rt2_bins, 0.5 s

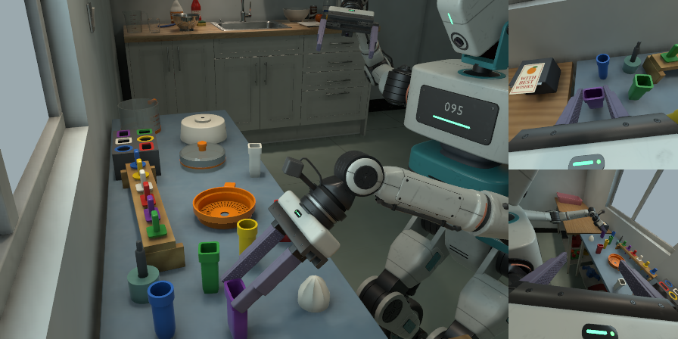R 216 -307 338, 64 64 -42, 74 -67 11, 128. L 795 130 92, 74 -16 -66, -21 -98 0, 49. Base. Camera 1041 599 546, -46 -78 -43, -86 51 0

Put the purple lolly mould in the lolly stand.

0 128 128 128 128 128 128 0 126 125 177 128 128 130 177 128 128 128
